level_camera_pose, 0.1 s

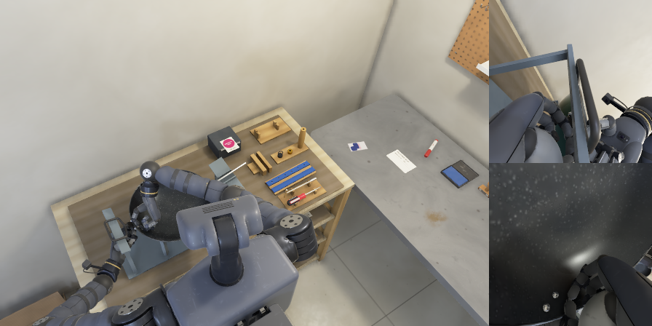R -362 1296 721, -66 49 -56, 72 62 -30, 0, tips 18 37 106, 19 55 108, 6 43 64, -10 41 58, -21 40 52. L -366 1303 724, 78 -38 50, 43 -25 -86, 0, tips 18 -37 107, 19 -54 108, 7 -44 66, -10 -42 58, -22 -41 53. Base. Camera 1478, 1 78 62, 100 -2 0
R409824430434549444572562470000t500500500i500500500m500500500r500500500l500500500 L409826431578462550543475414000t500500500i500500500m500500500r500500500l500500500 B500500500

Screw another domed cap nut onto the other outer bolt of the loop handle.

R409824430434549444572564471000t501504499i501496498m500501499r500501499 L409826431578462550543475413000t501496498i501504498m500500501r500500501
